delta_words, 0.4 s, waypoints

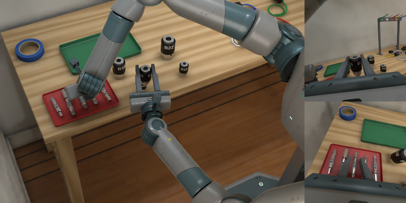R -230 1202 1005, -27 81 52, 88 -1 48, 35. L 9 1068 1001, -12 -2 99, 99 0 12, 42. Camera 1242, 2 78 63, 100 -3 0

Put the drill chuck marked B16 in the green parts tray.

R right 8 up 110 near 3 tipnear 5 ccw 18 tipright 9 open 7 L right 2 up 2 tipaway 0 close 10
